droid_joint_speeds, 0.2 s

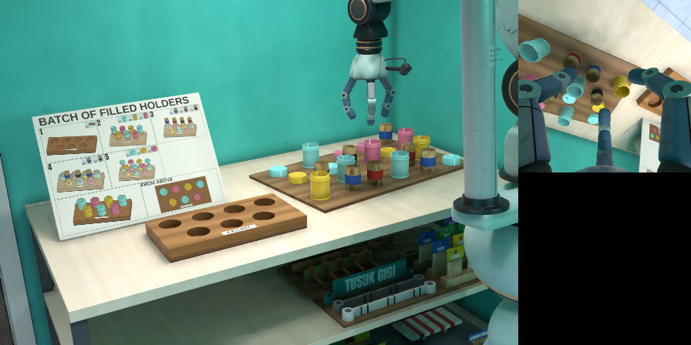R joints -12 14 114 -2 45 -78, 413 84 221, 0 0 -100, -1 100 0, 70, tips 0 -45 147, 36 21 147, -36 21 147. Torso joints 302. Base. Camera -816 958 602, 86 -40 -33, -44 -90 -5

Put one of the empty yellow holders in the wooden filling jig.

[-0.21, 0.38, -0.19, -0.04, -0.18, 0.24, 0.64, 0.000, 0.027, -0.005, -0.009, -0.008, -0.001, 0.009, -0.008, -0.001, 0.000, 0.000, 0.000, 0.00]
